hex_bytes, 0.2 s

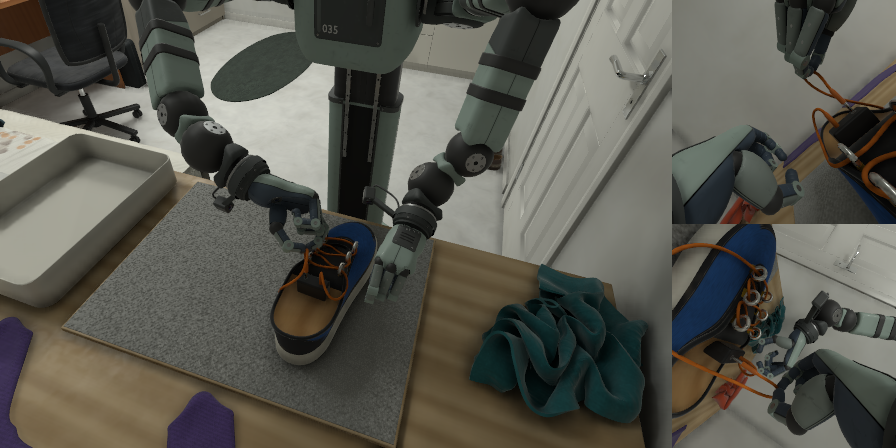R -24 397 341, 30 44 -85, 94 -1 34, 0, tips 15 32 91, 16 43 92, 5 37 54, -8 35 48. L 64 467 315, -34 82 -46, 26 55 79, 7, tips 15 -26 91, 15 -54 92, 5 -36 62, -8 -34 55. Base. Camera 582, 2 71 71, 100 -3 0

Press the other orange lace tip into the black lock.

8187FA813800800800FFF800800800800800800800800800800800800800800800800800800EC2800800800800800800800800800800800800800800800
